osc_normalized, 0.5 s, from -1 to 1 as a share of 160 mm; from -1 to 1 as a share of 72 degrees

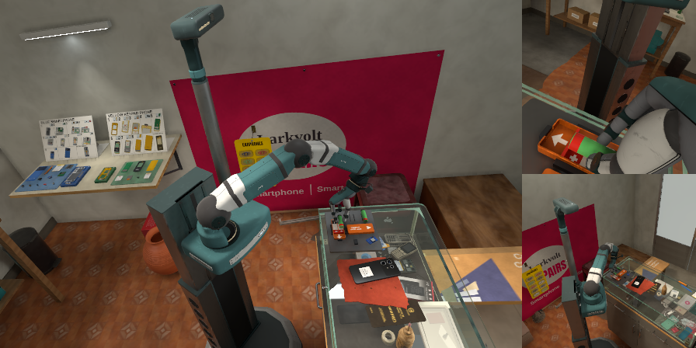R 310 409 1054, 23 -34 -91, -83 -56 0, 5, tips 15 31 124, 16 57 126, 6 45 63. Base. Camera 732 -439 2043, -55 57 -61, 78 61 -13

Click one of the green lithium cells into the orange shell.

[-0.002, -0.012, -0.077, 0.007, 0.006, 0.006, 1.00, 0.000, 0.000, 0.000, 0.000, 0.000, 0.000, 0.000, 0.000, 0.000, 0.000, 0.000, 0.000]
